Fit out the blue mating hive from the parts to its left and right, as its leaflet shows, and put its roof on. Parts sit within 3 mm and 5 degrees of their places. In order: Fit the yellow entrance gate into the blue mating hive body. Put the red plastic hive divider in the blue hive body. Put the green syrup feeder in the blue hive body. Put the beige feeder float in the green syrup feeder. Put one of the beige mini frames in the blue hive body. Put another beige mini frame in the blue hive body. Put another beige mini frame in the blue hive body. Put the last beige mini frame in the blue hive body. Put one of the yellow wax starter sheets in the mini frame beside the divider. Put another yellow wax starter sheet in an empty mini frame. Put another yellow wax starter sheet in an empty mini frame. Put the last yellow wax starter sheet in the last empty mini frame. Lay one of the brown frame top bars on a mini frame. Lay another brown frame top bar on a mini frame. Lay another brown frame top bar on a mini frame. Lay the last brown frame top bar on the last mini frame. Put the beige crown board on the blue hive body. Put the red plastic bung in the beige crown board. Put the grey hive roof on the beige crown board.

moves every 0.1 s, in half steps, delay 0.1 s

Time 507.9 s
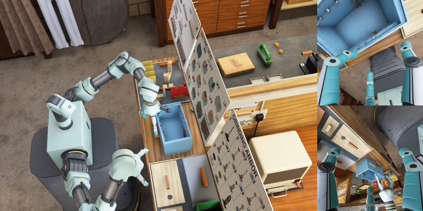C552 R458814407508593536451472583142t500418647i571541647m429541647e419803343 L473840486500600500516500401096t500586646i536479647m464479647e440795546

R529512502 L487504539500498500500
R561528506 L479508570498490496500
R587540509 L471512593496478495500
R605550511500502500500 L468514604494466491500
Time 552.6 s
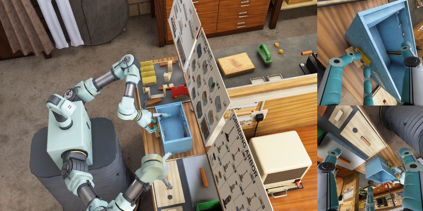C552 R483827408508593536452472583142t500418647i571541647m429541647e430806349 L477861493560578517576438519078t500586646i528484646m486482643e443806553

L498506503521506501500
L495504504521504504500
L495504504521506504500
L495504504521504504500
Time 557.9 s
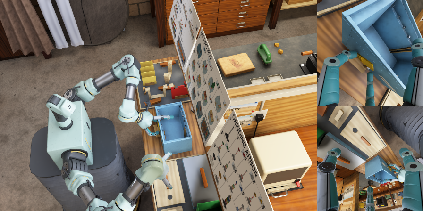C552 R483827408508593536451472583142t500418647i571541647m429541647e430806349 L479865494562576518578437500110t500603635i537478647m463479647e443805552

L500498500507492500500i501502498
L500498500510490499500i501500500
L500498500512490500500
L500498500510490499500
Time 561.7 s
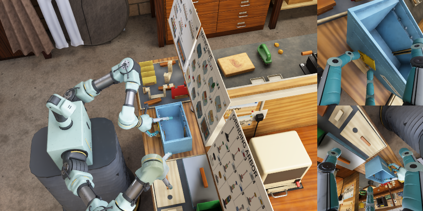C552 R483827408508593536451472583142t500418647i571541647m429541647e430806349 L477866493560574531578438499103t500604635i532482647m468481647e444801542

Lt500499501
Lt500499500
hold
Lt500499500
hold
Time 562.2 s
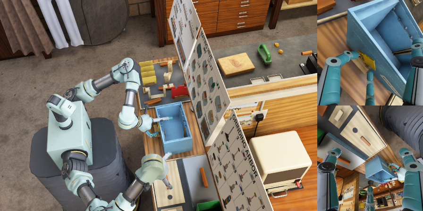C552 R483827408508593536451472583142t500418647i571541647m429541647e430806349 L477866493560574531578438499105t500603636i534480647m466480647e444801542

Lt500501500
hold
hold
L501498503t500499501
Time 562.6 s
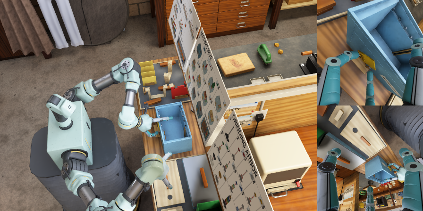C552 R483827408508593536451472583142t500418647i571541647m429541647e430806349 L477866493560574531578438499106t500604635i534480647m466480647e444801542

L505498503
L507498504t500499500
L508496505497502501500t500499500
L504496505492502497500
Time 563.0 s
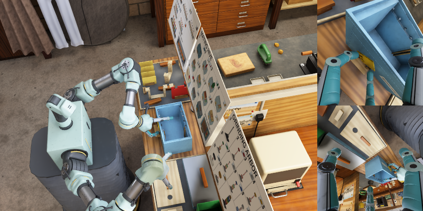C552 R483827408508593536451472583142t500418647i571541647m429541647e430806349 L478866493560574531578438499105t500602636i534480647m466480647e444801542

L501494506486500496500
L498494506482500495500t500501499
L498494506479500496500
L497494505476500496500
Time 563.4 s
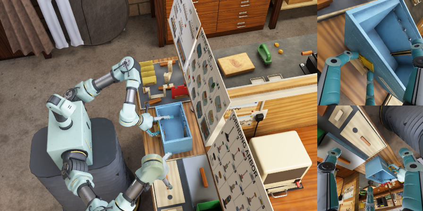C552 R483827408508593536451472583142t500418647i571541647m429541647e430806349 L479865494561575526577437502105t500602636i534480647m466480647e444803546

L496494507474500495500t500501500
L496494507473500494500
L497494505474500495500
L497496505482500495500
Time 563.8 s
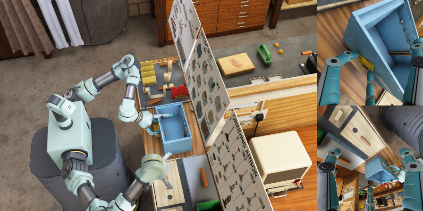C552 R483827408508593536451472583142t500418647i571541647m429541647e430806349 L479865494563576516576436511106t500604635i534480647m466480647e443806553

L498496503489500498500
Lt500499500
Li500500499
hold
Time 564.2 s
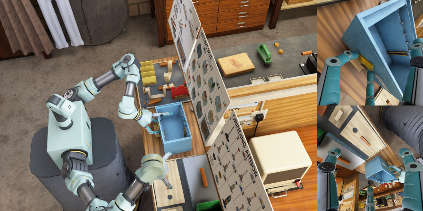C552 R483827408508593536451472583142t500418647i571541647m429541647e430806349 L479864494563576511575436515105t500603636i534480647m466480647e443809557

hold
Lt500501500
hold
Li500500501
Lt500499500
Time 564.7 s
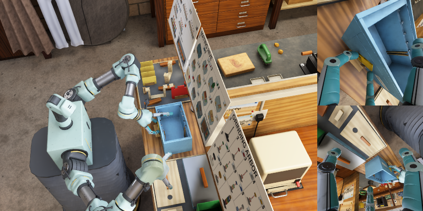C552 R483827408508593536452472583142t500418647i571541647m429541647e430806349 L479864494563576511575436515106t500604635i534480646m466480647e443809557

hold
hold
L498500499511500509500
L501502496520502520500
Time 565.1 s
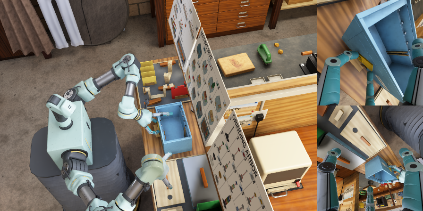C552 R483827408508593536451472583142t500418647i571541647m429541647e430806349 L479864494563577511575436515105t500602635i534480647m466480647e443809557

L500504493531502530500t500501500
L501504491533502533500
L503502492529496536500
L507502497525492535500
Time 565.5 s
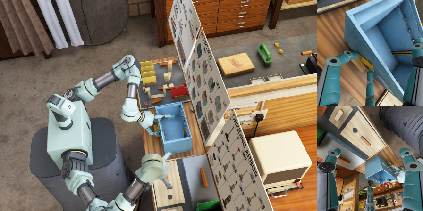C552 R483827408508593536451472583142t500418647i571541647m429541647e430806349 L479865494554582521582444507106t500604635i534480647m466480647e444806551

L507498500516490527500t500499500
L506498502
L503498502
L503498502
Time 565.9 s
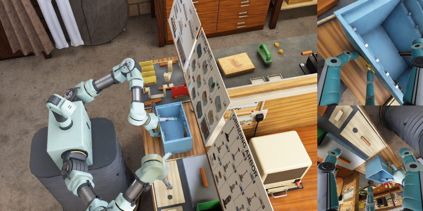C552 R483827408508593536452472583142t500418647i571541647m429541647e430806349 L480866493539586532590457505105t500603635i534480647m466480647e445803543

hold
Lt500501500
hold
hold
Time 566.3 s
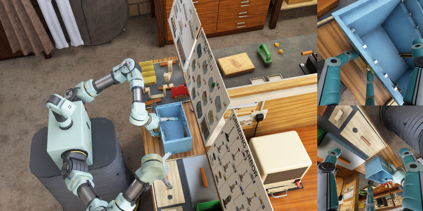C552 R483827408508593536451472583142t500418647i571541647m429541647e430806349 L480866494539586532590458505105t500603635i534480647m466480647e445803543

hold
Lt500499500
hold
hold
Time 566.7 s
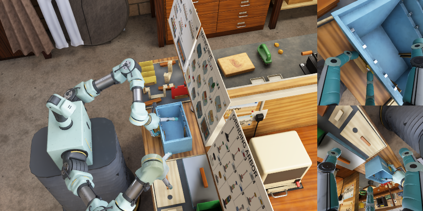C552 R483827408508593536451472583142t500418647i571541647m429541647e430806349 L480866493539586532590458505105t500603635i534480647m466480647e445803543

L498496503496500499500
L498496506491498499500
L497496508488498497500t500501500
L497496508483498496500
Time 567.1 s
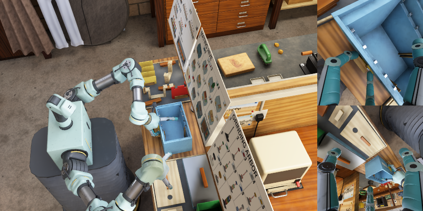C552 R483827408508593536452472583142t500418647i571541647m429541647e430806349 L480866494539587531590458506105t500603635i534480647m466480647e445804544

L496496509477500495500
L496494509473500494500m500501500
L496494509471500493500
L497494508474500495500t500499500i500500499
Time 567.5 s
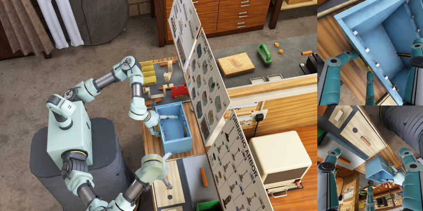C552 R483827408508593536451472583142t500418647i571541647m429541647e430806349 L480866494541589521589456511106t500604635i534480647m466480647e444807550

L497496505477500495500
L498496503481500497500m501501500
L498496503485500497500m502501500
hold
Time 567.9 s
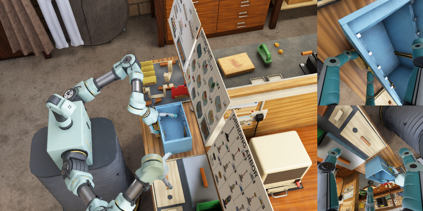C552 R483827408508593536451472583142t500418647i571541647m429541647e430806349 L480865495543590510588456517105t500603635i534480646m466480647e443811558

hold
Lt500501500m502501499
hold
hold
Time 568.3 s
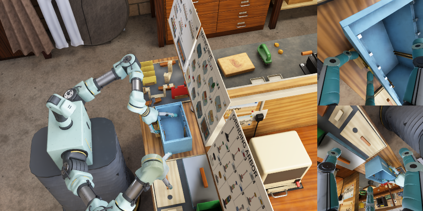C552 R483827408508593536452472583142t500418647i571541647m429541647e430806349 L480865495543590507588456518105t500604635i534480646m466480647e443813560

Li500500501m500500499
Lt500499500i499501501m499500500
Li499501502m499499501
Li498502501m499499501
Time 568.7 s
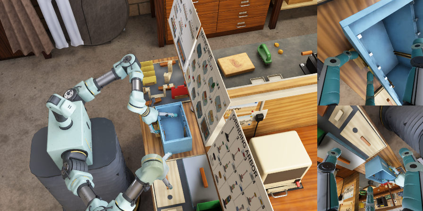C552 R483827408508593536452472583142t500418647i571541647m429541647e430806349 L480865495543590507588456518105t500603635i535480647m466480646e443813560

Lm500500501
Li498502499
Li499502498
Li500501497
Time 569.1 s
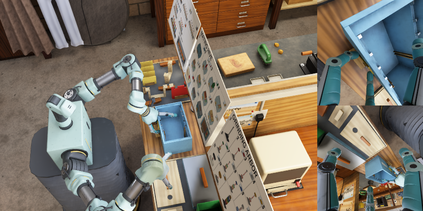C552 R483827408508593536451472583142t500418647i571541647m429541647e430806349 L480865495543590508588456518105t500603635i533481647m465480647e443813560

hold
L498498499i501500498m501501499
Li502499500
Li501499501m502502498
Lt500501500i500499502
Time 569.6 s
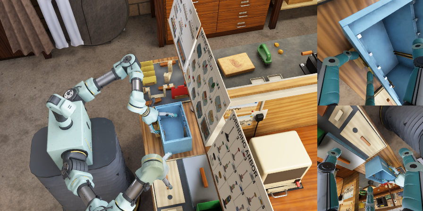C552 R483827408508593536452472583142t500418647i571541647m429541647e430806349 L480865495543590507588456518105t500603635i534481645m466480646e443813560

Lm500501500
Li499500501m499500501
Lm498499503
L498498503497500498500t500499501i499501501m499499502
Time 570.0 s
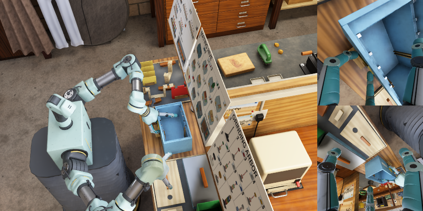C552 R483827408508593536451472583142t500418647i571541647m429541647e430806349 L480865494543590507588456518106t500604635i535480646m466481646e443813559

L498496503489500498500i498502500m500500501
L498496506483500496500i498502500m501500499
L497494508479500496500t500499500
L496494509477500495500
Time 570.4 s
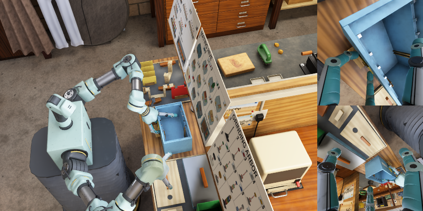C552 R483827408508593536451472583142t500418647i571541647m429541647e430806349 L480865494544590504588456519106t500603636i534480647m465480648e443814561

L497492508476500494500i499502499m501501498
L497494508476500494500i500502499m502501498
L497494508477500495500t500501500i501502499m502502498
L496494509477502495500m502502500
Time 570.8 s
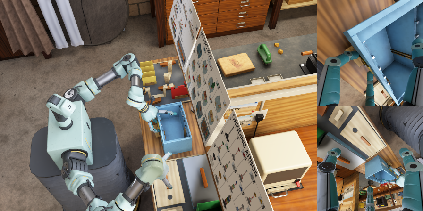C552 R483827408508593536451472583142t500418647i571541647m429541647e430806349 L480864495546588493587457525104t500602636i533481646m466480646e441819568

L496492509477500495500i501501500m501501501
L498492511476500496500t500499500i501500500m500501502
L498492511476500496500i500499501m499500503
L498494511481500497500
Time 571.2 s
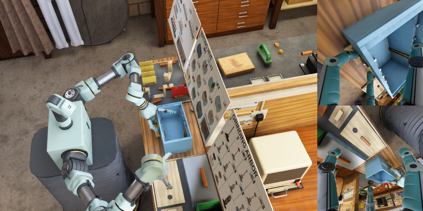C552 R483827408508593536452472583142t500418647i571541647m429541647e430806349 L480864496548586483586458530105t500603636i535481646m466481646e439825574

Li498499502m499500502
Lt500501500i498500501m500501500
Li499500500m502503497
Li499501498m499502497
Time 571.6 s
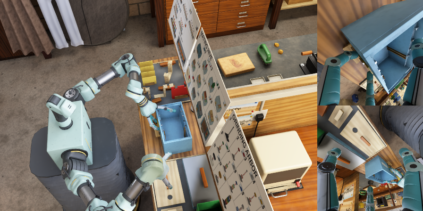C552 R483827408508593536451472583142t500418647i571541647m429541647e430806349 L480863497549584476585459533107t500603635i534479648m464479649e436829578

Lt500499500i499502497m498501497
Lm499501497
Lm501502498
Li501500501m503502499
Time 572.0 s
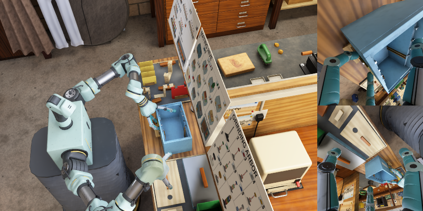C552 R483827408508593536452472583142t500418647i571541647m429541647e430806349 L480863497549584476585459533106t500602636i533481645m464480645e436829578

Li501500503m505501502
Lt500501500m507502503
Li500500501m508502503
Lm507502502
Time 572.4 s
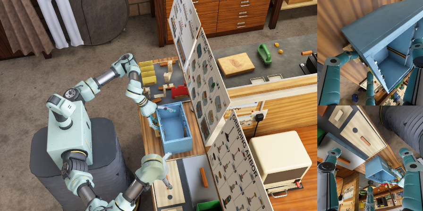C552 R483827408508593536451472583142t500418647i571541647m429541647e430806349 L480863497549584476585459533105t500603635i535480647m467480646e436829578

Li499500498m504502501
L499500502498500499500t500499500i498500497m501503499
Li497500497m497503497
L498498499m490502497
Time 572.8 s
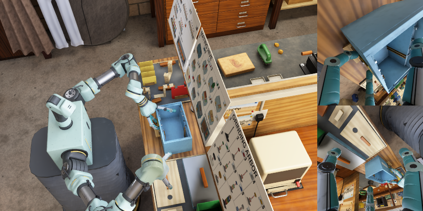C552 R483827408508593536451472583142t500418647i571541647m429541647e430806349 L480863497549584475585460533104t500603635i535480646m469480649e436829578

L498498499498500499500i498500501m490502497
L498498499497500498500t500501500i500500502m490502497
L499500502496500499500i501500502m495501498
L498502503496500499500i502500501m501500500
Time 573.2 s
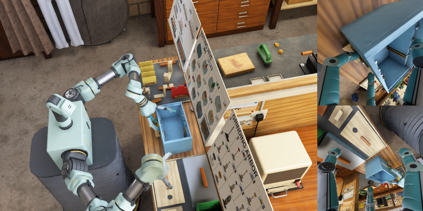C552 R483827408508593536451472583142t500418647i571541647m429541647e430806349 L480863497550583475585459533107t500603635i533480646m460481645e436829578

Lt500499500i503501501m509499502
Li503502501m511495503
Lt500499500m512494502
L498498503i500501500m511496502
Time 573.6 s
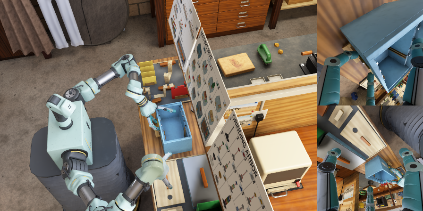C552 R483827408508593536451472583142t500418647i571541647m429541647e430806349 L480864497550583473585460534107t500603636i535480647m464479646e436831579

Li498500500m504502501
Li496500499m497505500
Lt500501500i495500499m494505499
Li497500499m492505498
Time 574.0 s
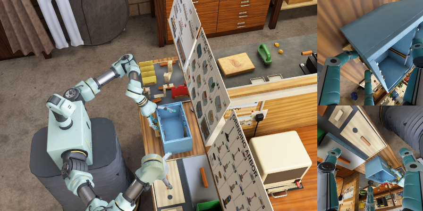C552 R483827408508593536451472583142t500418647i571541647m429541647e430806349 L480864497550583473585460534103t500602635i535480647m472477648e436831579

Li500500499m490507498
Li502500500m489509497
Lm491510497
Lm495510499
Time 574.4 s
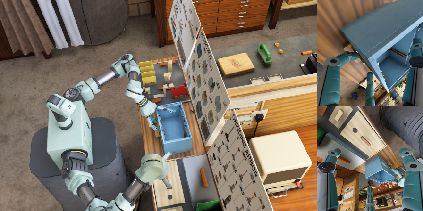C552 R483827408508593536451472583142t500418647i571541647m429541647e430806349 L480864497549583473585460534107t500603635i533480646m463479646e436831579

Lm504504501
Lm508500503
L502498501498498499500m511496503
L497500501t500501499m500500499
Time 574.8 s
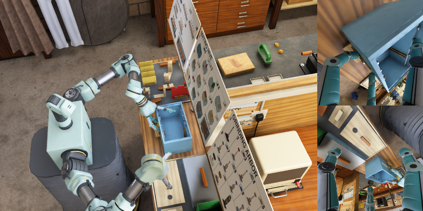C552 R483827408508593536451472583142t500418647i571541647m429541647e430806349 L480864497550582473585460534108t500603636i534480646m461482646e436831580

L488500500i501500500m495502498
L485500497507500500500i499501500m494502498
L487498494518500502500t500501499
L492498490529500502500
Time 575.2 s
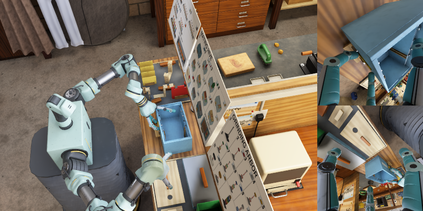C552 R483827408508593536452472583142t500418647i571541647m429541647e430806349 L479864497550582473585460535109t500604635i535480646m461483645e436831579

L496498488536498504500t500500501
L499500487538498503500
L499500487540498505500
L499500487540498505500t500501499
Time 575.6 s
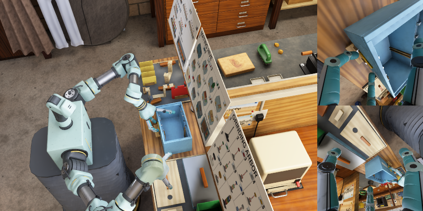C552 R483827408508593536452472583142t500418647i571541647m429541647e430806349 L478864495549586487585456528109t500604635i534480646m460482645e440822572

L499500487540498505500t500500499
L499500490534500503500t500501499
Lt500499500
L498498499512500500500t500499501
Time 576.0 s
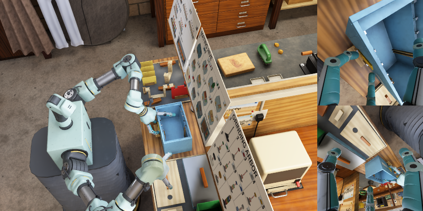C552 R483827408508593536451472583142t500418647i571541647m429541647e430806349 L479865494546588506586453519109t500604634i534480646m460482645e443813560

Lt500499501
Lt500499501
hold
hold
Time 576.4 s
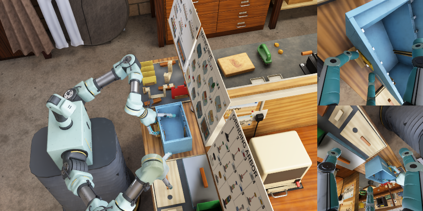C552 R483827408508593536451472583142t500418647i571541647m429541647e430806349 L479865494546588510586453517108t500603635i534480646m460482645e443811557

hold
Lm501499500
Lt500499500
hold
Lt500499501m501499501
Lt500499501
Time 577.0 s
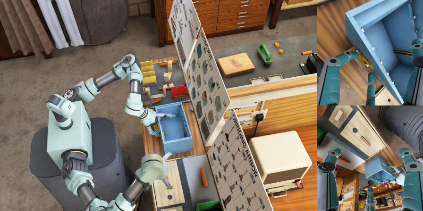C552 R483827408508593536452472583142t500418647i571541647m429541647e430806349 L479865494546588510586453517107t500602636i534480646m461481645e443811557

hold
Lm501499500
Lm502499500
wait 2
L498500499512502503500t500502498m503501500
L499502497524502506500
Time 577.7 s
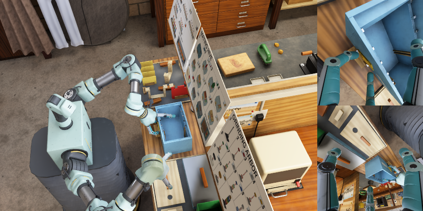C552 R483827408508593536452472583142t500418647i571541647m429541647e430806349 L479865494546588510586453517106t500601637i534480646m463479646e443811557

L499502494535504508500
L499502494538504508500
L499500497530502505500t500500501
L497500501
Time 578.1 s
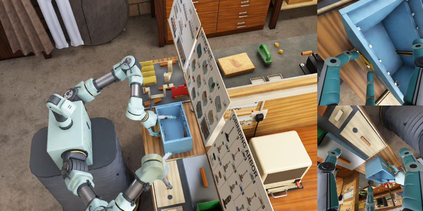C552 R483827408508593536452472583142t500418647i571541647m429541647e430806349 L479866493543587522588454509105t500603635i534480646m465480646e444806549

Lt500501500
hold
hold
hold
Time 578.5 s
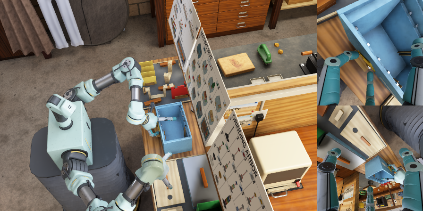C552 R483827408508593536451472583142t500418647i571541647m429541647e430806349 L479866493542586529589454505106t500603635i534480646m465480646e445804545

hold
hold
Lt500499500
hold
hold
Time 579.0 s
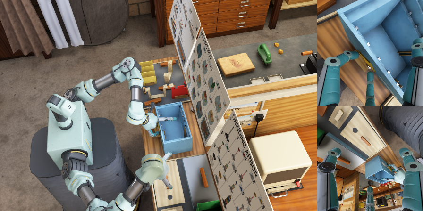C552 R483827408508593536451472583142t500418647i571541647m429541647e430806349 L479866493542586529589454505106t500603635i534480646m465480646e445804545

hold
Lt500501500
hold
hold
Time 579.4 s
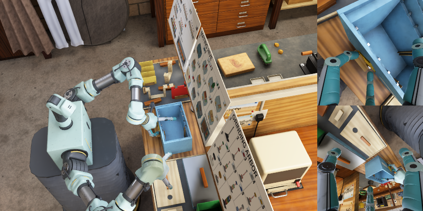C552 R483827408508593536451472583142t500418647i571541647m429541647e430806349 L479866493542586529589454505106t500603635i534480646m465480646e445804545

hold
L501496503498500499500
L502496504496500499500
L504496505
L506498506494498498500
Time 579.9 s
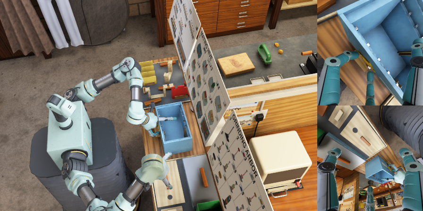C552 R483827408508593536451472583142t500418647i571541647m429541647e430806349 L479866493543586529589454505106t500604635i534480646m465480646e445804545

L503498507485498497500
L501498510477498495500
L498496511473500494500
L496496509473500494500
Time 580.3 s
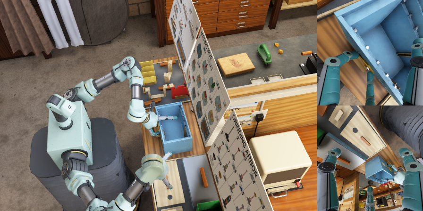C552 R483827408508593536451472583142t500418647i571541647m429541647e430806349 L480866494543587524588454509106t500604635i534480646m465480646e444806549

L497494508476500494500
L497494505477500495500
L497494505479500496500
L497494505479500496500
